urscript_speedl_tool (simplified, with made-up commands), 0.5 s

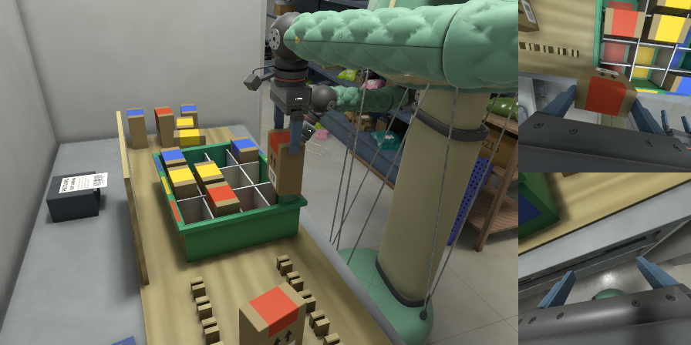R 100 560 1144, -56 82 -10, -17 0 98, 110. L 64 333 728, 0 100 -1, -27 1 96, 94. Base. Camera 597, 1 50 87, 100 -2 0

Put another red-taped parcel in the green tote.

right: speedl(in_tool([0.000, 0.000, -0.001, 0.00, 0.00, 0.00]), a=5)
right: rq_move(0)
left: speedl(in_tool([0.005, 0.048, 0.001, 0.00, 0.00, -0.19]), a=5)
left: rq_move(53)
set_base([0.000, 0.000, 0.002])
